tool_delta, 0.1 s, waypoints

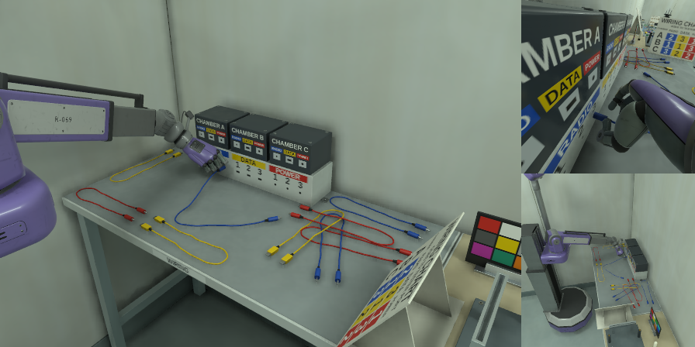R -151 612 1241, 31 86 40, 80 0 -60, 3, tips 16 30 105, 18 64 105, 7 33 75, -8 29 67, -18 31 59. Base. Camera 1423, -1 46 89, 100 2 0

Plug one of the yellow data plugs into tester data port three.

R488483472507499489502t500500500i500501500m499503508r499501508l500501508 B500500500
